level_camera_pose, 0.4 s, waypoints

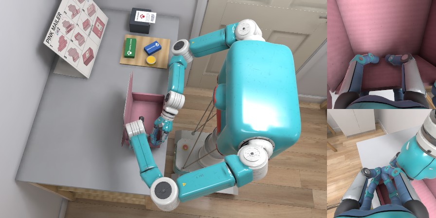R 23 1176 369, -36 61 -70, -43 56 71, 0, tips 0 -7 123, 8 0 123, 0 6 123, -7 0 123. L -52 1241 382, 4 100 3, 81 -5 59, 23, tips 0 20 120, 17 0 120, 0 -16 120, -15 0 119. Base. Camera 2115, 4 91 41, 100 -5 0
R506794342464561430457556571000t500500500i500500500m500500500r500500500 L487810346504600503581495559023t500500500i500500500m500500500r500500500 B500500500

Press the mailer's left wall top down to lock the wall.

R505796343464562430457555571000t500503497i494500497m500496497r503500498 L487810345505600503581494559049t500512503i515500504m500485504r483500504
